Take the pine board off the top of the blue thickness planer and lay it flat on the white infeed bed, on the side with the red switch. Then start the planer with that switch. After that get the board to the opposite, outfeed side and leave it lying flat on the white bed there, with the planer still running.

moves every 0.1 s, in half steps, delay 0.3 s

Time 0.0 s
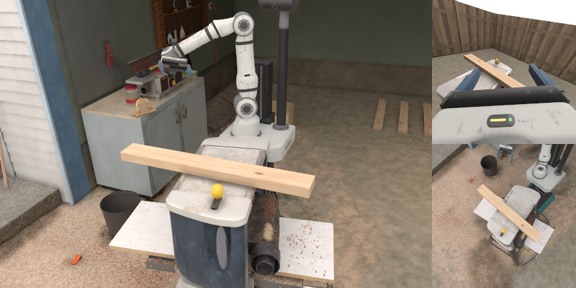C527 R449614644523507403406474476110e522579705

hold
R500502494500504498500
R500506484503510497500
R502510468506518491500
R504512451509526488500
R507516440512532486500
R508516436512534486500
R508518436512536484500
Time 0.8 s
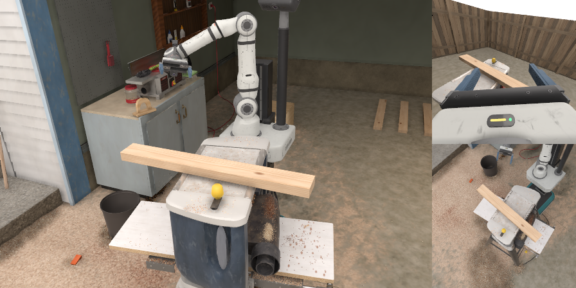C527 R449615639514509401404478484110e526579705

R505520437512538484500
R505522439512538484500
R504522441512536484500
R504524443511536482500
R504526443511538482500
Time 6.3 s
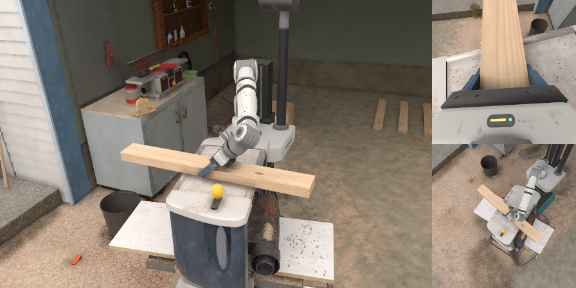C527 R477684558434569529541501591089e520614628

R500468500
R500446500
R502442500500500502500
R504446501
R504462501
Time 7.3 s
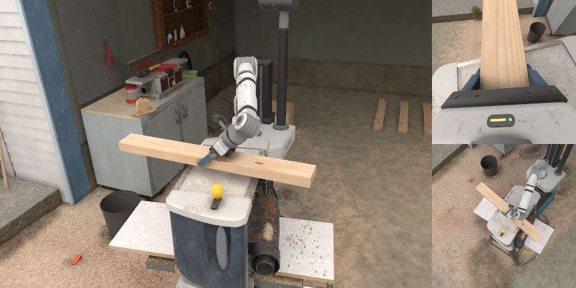C527 R477673558433568530541500591089e521611631

hold
R503492503
hold
hold
R501492502
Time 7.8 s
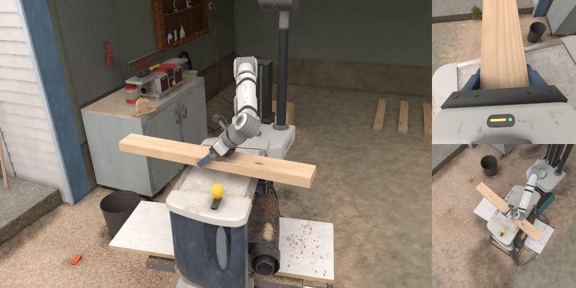C527 R477673558433568530541500591089e521611631

hold
R499492504
R485492509
R465492516500498500500
R435492527
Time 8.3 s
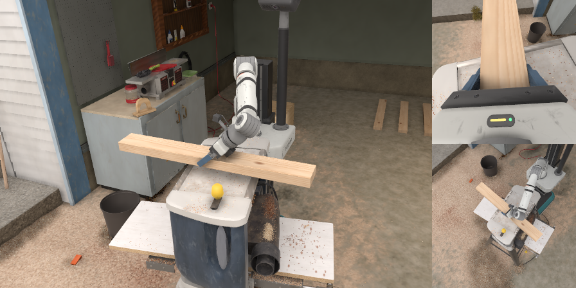C527 R477673558433568530541500591089e521611631

R413492534500498500500
R397492540500498500500
R393492541500498502500
R392492543500498502500
R392490543500498502500
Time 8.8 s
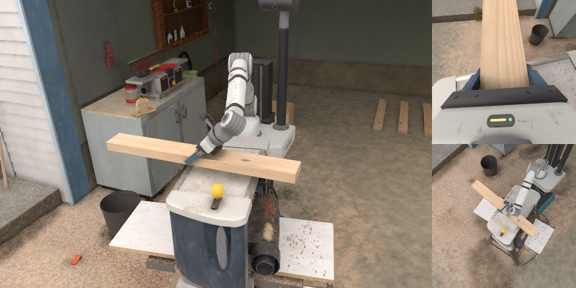C527 R462673563433568528538500592089e516608635

R392490543500498500500
R392490543500498500500
R393492541
R391492541500498502500
R390492543501498502500
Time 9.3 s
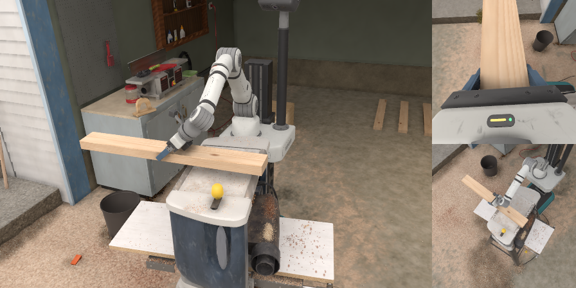C527 R434673573432568525534500594089e504604642

R390490543500496502500
R393490541500498502500
R393490541500498502500
R393492541500498500500
R391492541500498500500
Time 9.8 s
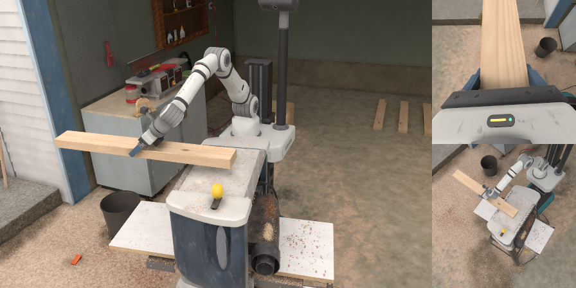C527 R403673584430568522530500595089e489604647

R391490541500498502500
R391492541501498502500
R393500539500498502500
R398514538500498502500
R415542534500498502500
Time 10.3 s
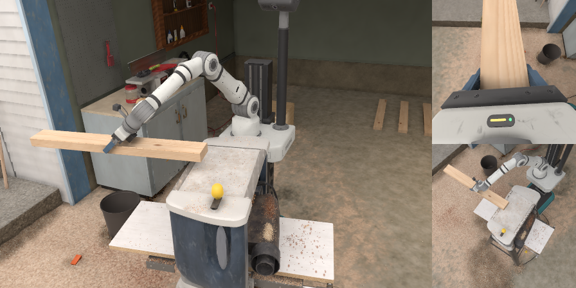C527 R374673594430568520527499596089e476610650

R436570525
R466596512500500502500
R489606503
R502612499
R506610500
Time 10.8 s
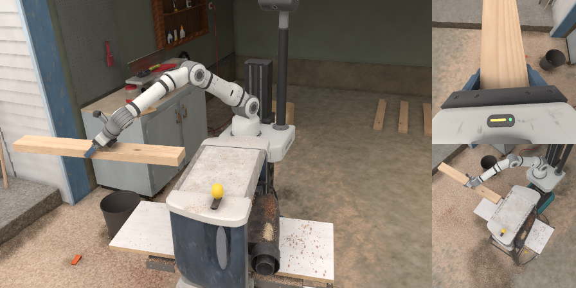C527 R355685602429568519525499597089e465619651

R506612501
R504612499
R506610500
R506610500
R506610501500498500500
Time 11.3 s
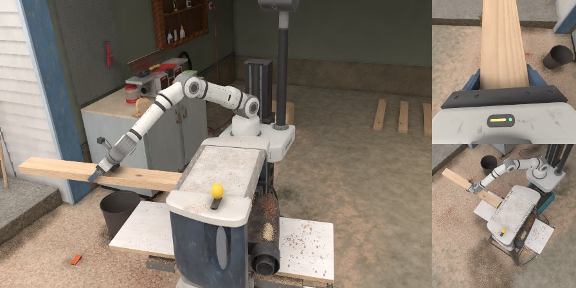C527 R354715602429567519525500597089e458631646

R504610501
R504604501
R504594501
R504570499
R504546501
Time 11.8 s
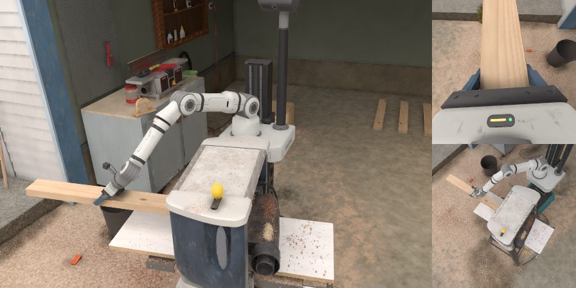C527 R354748602428567519525499597089e452653640

R504518499
R504500501
hold
hold
hold
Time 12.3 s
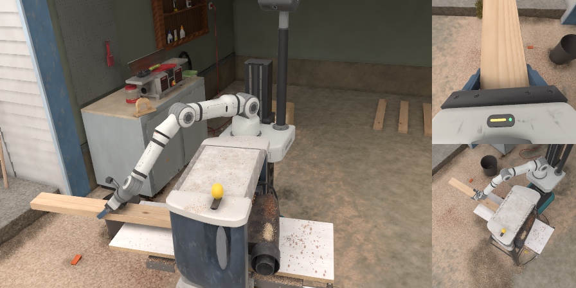C527 R354760602429568518524500597089e450662639

hold
hold
R504490499
hold
hold
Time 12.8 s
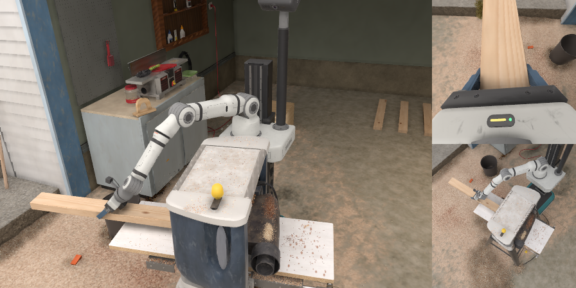C527 R354760602429568518524500597089e450662639

hold
R513502499500500502500
R525512498
R540516496501500502500
R547510493
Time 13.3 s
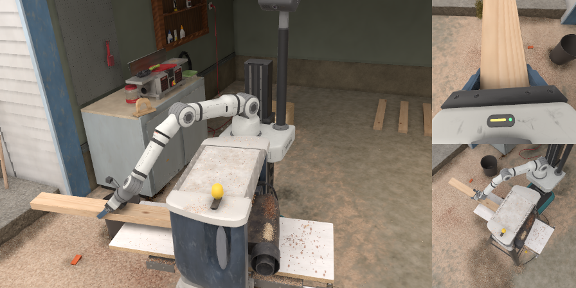C527 R354760601429568518525500597089e450662639

R554500491
R557496487
R557492486
R553494486
R544494490
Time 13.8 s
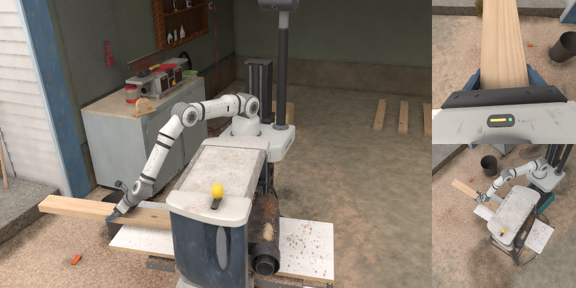C527 R366764599428567519525499597089e455659635

R533496494500498498500
R524494494
R524498496499500498500
R522496495
R521498497
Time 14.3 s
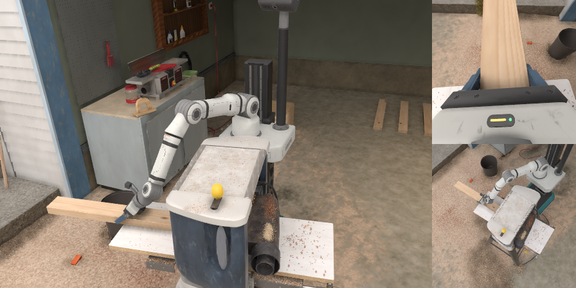C527 R375765597428567518524499597089e459656632

hold
R513494499
hold
hold
R515494498
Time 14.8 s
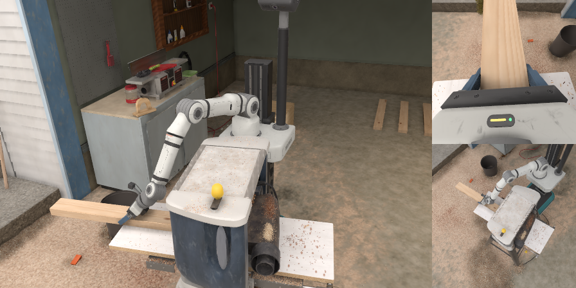C527 R379765596428568517525501597089e460655631

R517500496502500499521
hold
hold
R503502503
hold
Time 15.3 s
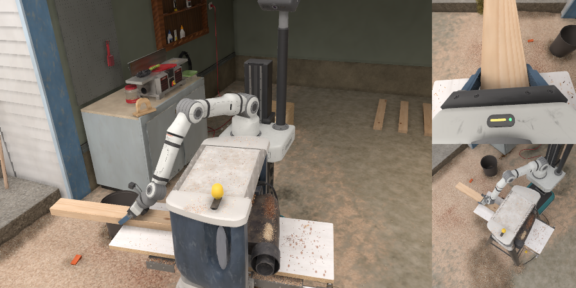C527 R380765595428568517524501597099e461654630

hold
R502498500
R504484499
R511462497500500500460
R523436491497496497460
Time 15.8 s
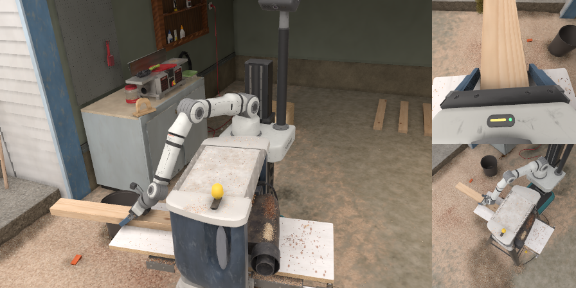C527 R381765595429568518525500597110e461654630

R533426484494490492460
R540444473489482487460
R544474466484476483460
R545492462480474481460
R545494460479474478460
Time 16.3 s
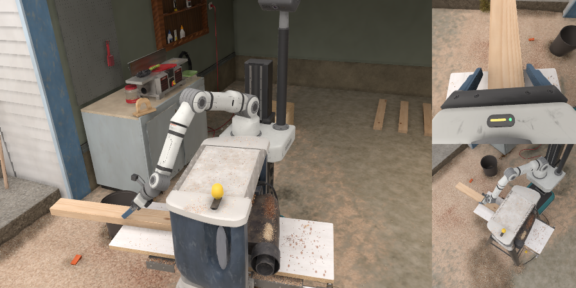C527 R387752592431572510518503598089e466640633

R545494460477472478460
R545496460477472478460
R547496462477474478460
R547492462479476478460
R549494463479476478464
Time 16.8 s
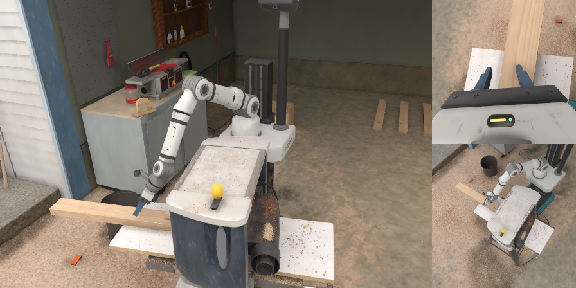C527 R398750583444581484498518598049e468631637

R547492460477474478500
R549492461477474476500
R549490463477474476500
R550492465479474476500
R549490463479474476500
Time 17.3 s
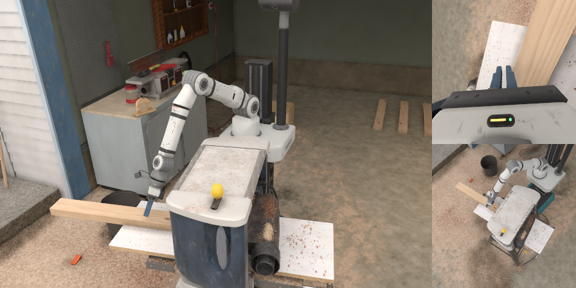C527 R411748572469584456481540590000e467626641

R550490463479474476500
R550490465479474476500
R550490467479474476500
R548488467481472477500
R548488465481472477500
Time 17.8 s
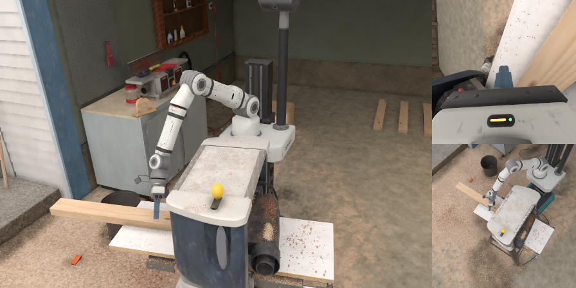C527 R424746563499578438473560575000e465628642

R550488467481472477500
R547488470483472479500
R542488473484474482500
R532492479487480484500
R522494487490486489500
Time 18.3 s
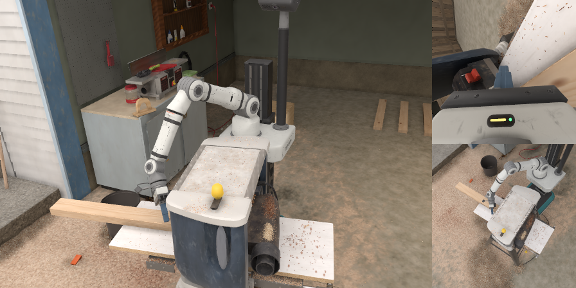C527 R436743555529565430470576558000e461635640

R512496495
hold
hold
hold
hold
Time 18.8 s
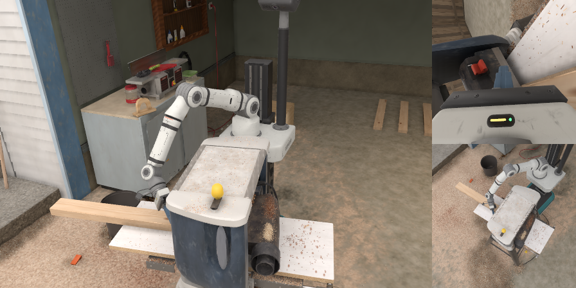C527 R441742552542558430470582549000e460639638

hold
R500500500
R498502500
hold
hold
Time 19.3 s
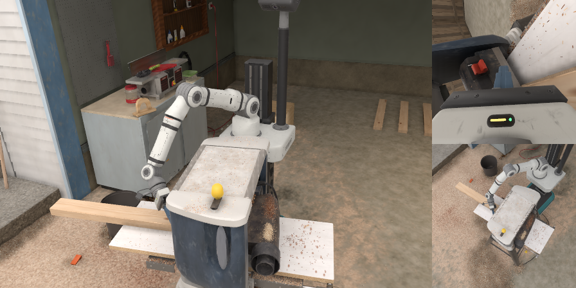C527 R441742552542558430470582549000e460639638

hold
R507498489
R516498477
R522498468
R521498466
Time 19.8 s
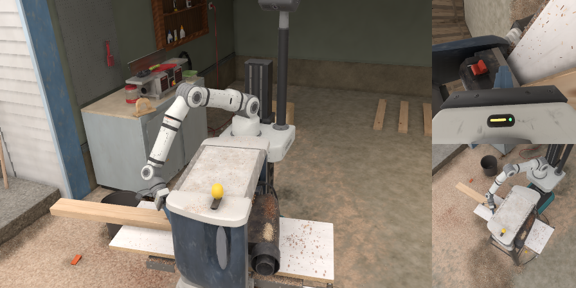C527 R441742552542558430470582549000e460639638

R520496468
R519494472
R513488481
R506482491
R500478500
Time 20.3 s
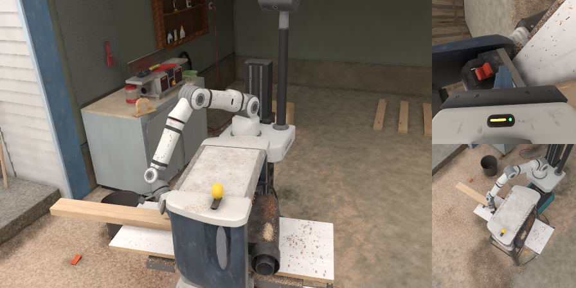C527 R446741544542558430470582549000e463641635

R500478502
R500474500
R502474500
R504482499
hold
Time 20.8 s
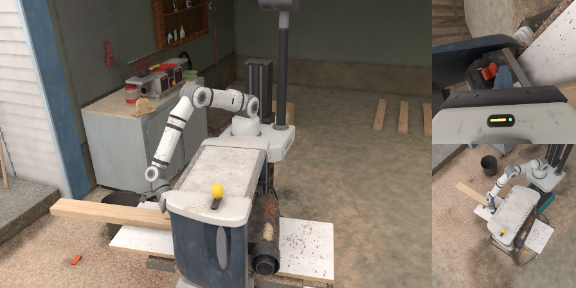C527 R447738543541558430470581550000e465638634

hold
hold
hold
R492498516
R481502534
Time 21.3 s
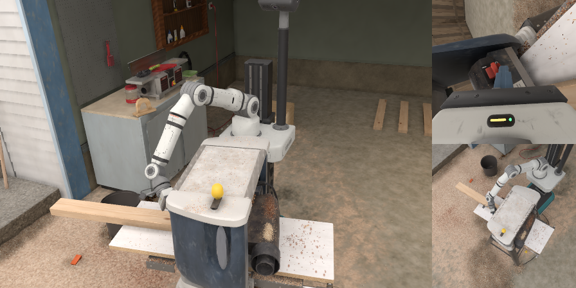C527 R447735543541558430470582550000e466637635

R461510558502500500500
R447522573
R434532582506500501500
R431536588507500504500
R429536587507500504500
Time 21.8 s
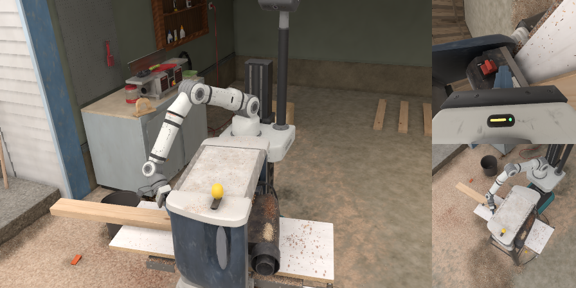C527 R442737550541558430470581550000e463636638

R429536585507500504500
R427538585507498504500
R430536581507498504500
R441534572505500503500
R453528556503500503500
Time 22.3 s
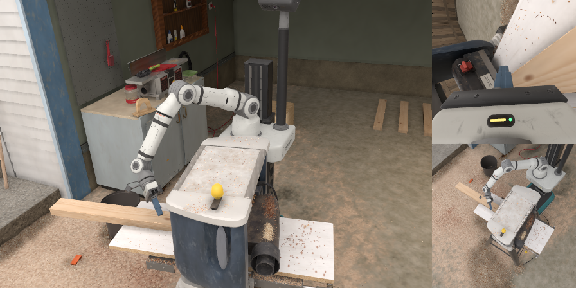C527 R422747574539564434467577555000e449641650

R472526536503500503500
R487526519
R499526506
R502528500
R504526499
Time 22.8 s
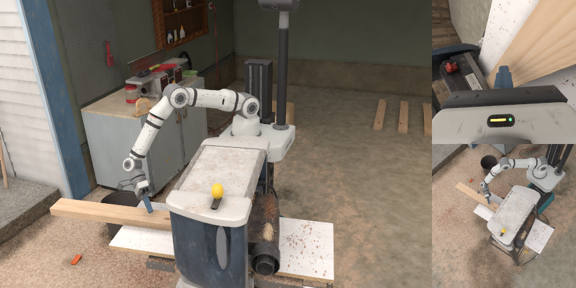C527 R412754586538567436466575557000e443645656

R509524498
R520526495
R531524493
R540516489
R549504487
